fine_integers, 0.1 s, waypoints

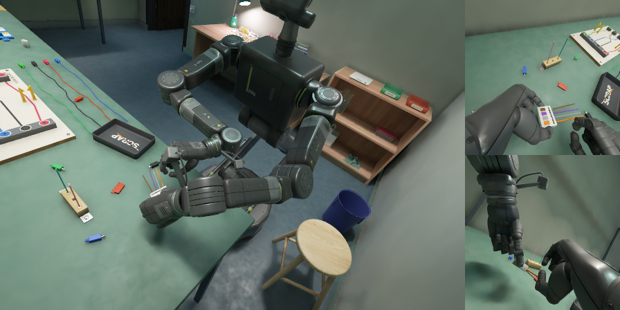R 589 61 87, 72 -12 -68, 64 -26 72, 2, tips 17 35 106, 18 60 108, 6 43 74, -10 40 66, -22 40 59. L 635 101 71, -48 -56 -67, -87 25 42, 27, tips 13 -17 124, 14 -73 126, 7 -45 62, -10 -43 56, -22 -42 50. Base. Camera 859 400 597, -65 -37 -66, -66 71 24
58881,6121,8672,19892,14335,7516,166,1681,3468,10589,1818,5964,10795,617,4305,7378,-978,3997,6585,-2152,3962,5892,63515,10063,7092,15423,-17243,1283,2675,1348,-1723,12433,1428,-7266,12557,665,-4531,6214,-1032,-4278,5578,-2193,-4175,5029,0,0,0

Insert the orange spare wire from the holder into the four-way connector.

58779,5838,8694,20012,14824,7343,173,1668,3405,10595,1815,5941,10782,631,4320,7370,-986,4027,6506,-2152,3862,5992,63521,10011,7101,15407,-17269,1288,1126,1463,-3415,12131,1636,-5693,12218,665,-4506,6192,-1038,-4383,5509,-2191,-4235,5046,4,11,7
